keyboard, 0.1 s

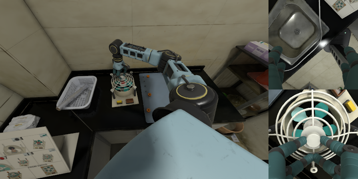R -106 478 519, -2 100 0, -58 -1 -82, 21, tips 18 -18 130, 19 19 131, -19 5 126, -19 -5 126. L -395 269 -247, 0 100 0, 67 0 74, 112, tips 19 66 131, 19 -66 131, -19 -66 131, -19 66 131. Base. Head -48 51. Camera 638, 0 78 62, 100 0 0

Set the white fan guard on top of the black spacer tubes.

R> x15
